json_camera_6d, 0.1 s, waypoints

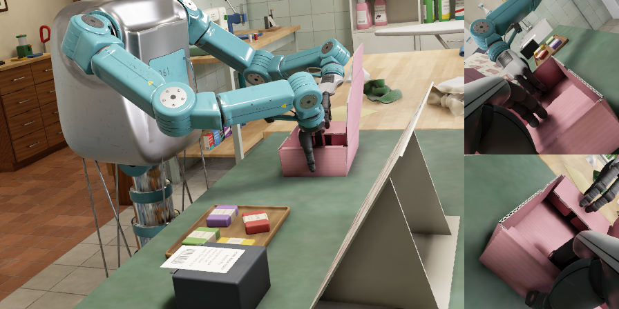R 195 27 1456, 11 97 23, 32 -25 91, 4, tips 16 39 123, 21 58 124, 4 58 123. L 254 -85 1643, 5 100 6, 33 -7 94, 57, tips 15 -11 124, 22 -84 125, 4 -83 125. Base. Camera 501, -13 -95 -29
{"right": {"position": [0.195, 0.027, 1.456], "rotation": [-0.941, 0.025, 0.338, 0.322, -0.248, 0.914], "gripper": 0.004, "thumb": [0.016, 0.039, 0.123], "index": [0.021, 0.058, 0.124], "middle": [0.004, 0.058, 0.123]}, "left": {"position": [0.254, -0.085, 1.643], "rotation": [-0.944, 0.031, 0.329, 0.327, -0.072, 0.942], "gripper": 0.057, "thumb": [0.015, -0.011, 0.124], "index": [0.022, -0.084, 0.125], "middle": [0.004, -0.083, 0.125]}, "base": [0.000, 0.000, 0.000]}

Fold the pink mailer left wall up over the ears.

{"right": {"position": [0.195, 0.030, 1.456], "rotation": [-0.941, 0.023, 0.338, 0.322, -0.246, 0.914], "gripper": 0.000, "thumb": [0.018, 0.059, 0.115], "index": [0.020, 0.045, 0.118], "middle": [0.004, 0.053, 0.120]}, "left": {"position": [0.254, -0.070, 1.643], "rotation": [-0.944, 0.024, 0.329, 0.323, -0.125, 0.938], "gripper": 0.057, "thumb": [0.015, -0.010, 0.124], "index": [0.021, -0.083, 0.125], "middle": [0.004, -0.084, 0.126]}, "base": [0.000, 0.000, 0.000]}
